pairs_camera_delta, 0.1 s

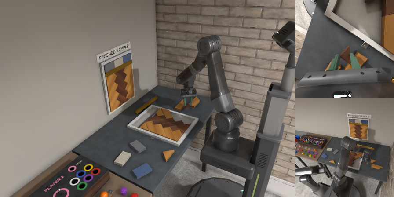R 300 42 1696, 5 87 49, -100 7 -3, 34. Base. Camera 946, -5 -87 -49

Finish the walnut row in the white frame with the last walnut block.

position x=-42 y=-4 z=-18 rotation rx=+0.3 ry=+5.3 rz=+3.0 grip=-5 | base forward=+0 left=+0 turn_left=+0.0
